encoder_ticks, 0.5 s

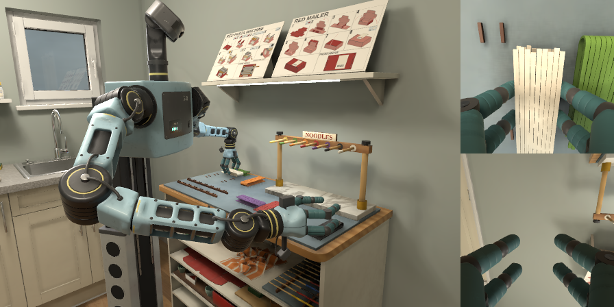R joints 18 56 -39 93 1 22 -37, 587 -210 1092, 75 66 0, -66 75 0, 36, tips 18 -26 131, 19 26 131, -19 26 131, -19 -26 131. L joints -50 43 62 65 -116 80 -3, 58 718 918, 0 0 -100, 52 86 0, 34, tips 18 25 131, 19 -25 131, -19 -26 131, -19 24 131. Torso joints 841. Base. Camera 584 -904 1368, -30 93 -20, 95 30 -2
2254,2683,1607,3102,2058,2298,1628,36,18,-26,131,19,26,131,-19,26,131,-19,-26,131,1479,2543,2752,2790,726,2960,2014,34,18,25,131,19,-25,131,-19,-26,131,-19,24,131,841,0,0,2048

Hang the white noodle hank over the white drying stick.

2255,2684,1607,3104,2058,2297,1629,36,19,-26,132,19,26,131,-19,26,131,-19,-26,131,1485,2466,2779,3077,736,3089,2305,20,18,21,130,19,-19,129,-19,-18,129,-19,18,129,840,0,0,2048
